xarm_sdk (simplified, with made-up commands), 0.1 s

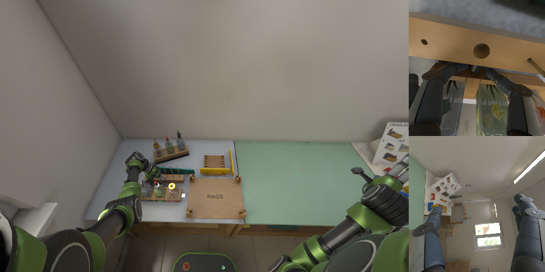R 393 -624 509, 61 -79 4, -2 3 100, 126, tips 0 -75 146, 12 74 147, -12 74 147. L 523 310 31, -21 -4 -98, 10 -100 2, 72, tips 0 26 145, 12 -23 147, -12 -103 128. Base. Camera 112 2 970, 66 2 -75, 3 -100 0
right.set_servo_cartesian([392.8, -623.8, 509.5, 87.9, -0.1, 37.9])
right.set_gripper_position(850)
right.move_thumb(0.0, -74.9, 145.6)
right.move_index(11.5, 73.7, 146.7)
right.move_middle(-11.5, 73.7, 146.7)
left.set_servo_cartesian([523.1, 310.2, 31.2, 178.7, 12.2, 5.2])
left.set_gripper_position(484)
left.move_thumb(0.0, 25.8, 145.4)
left.move_index(11.5, -23.0, 146.6)
left.move_middle(-11.5, -103.2, 128.1)
base.move(0.0, 0.0, 0.0)

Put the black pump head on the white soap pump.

right.set_servo_cartesian([392.6, -623.9, 509.5, 87.9, -0.1, 37.9])
right.move_index(11.5, 73.6, 146.8)
right.move_middle(-11.5, 73.6, 146.8)
left.set_servo_cartesian([521.1, 309.2, 21.4, 179.3, 12.2, 5.3])
left.set_gripper_position(482)
left.move_thumb(0.0, 25.9, 145.5)
left.move_index(11.5, -22.8, 146.7)
left.move_middle(-11.5, -103.4, 127.9)
base.move(0.2, 0.1, 0.0)
